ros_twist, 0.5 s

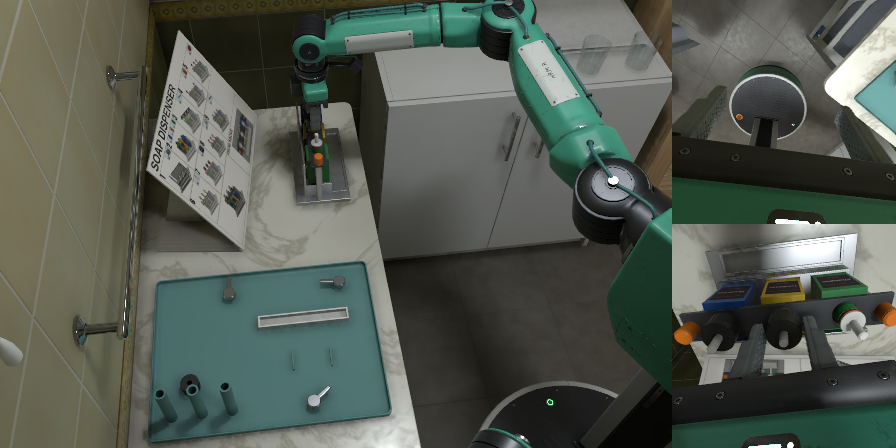R 231 -865 163, 0 0 -100, 40 92 0, 38. L 578 -17 360, 0 0 -100, 0 -100 0, 110. Base. Camera 793 47 1175, -34 -50 -79, -83 56 0

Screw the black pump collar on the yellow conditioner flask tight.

right_twist: {linear: {x: -0.001, y: -0.001, z: -0.004}, angular: {x: -0.01, y: 0.01, z: 1.54}}
right_gripper: {position: 0.038}
left_twist: {linear: {x: 0.000, y: 0.000, z: 0.000}, angular: {x: 0.00, y: 0.00, z: 0.00}}
left_gripper: {position: 0.110}
cmd_vel: {linear: {x: 0.000, y: 0.000}, angular: {z: 0.000}}
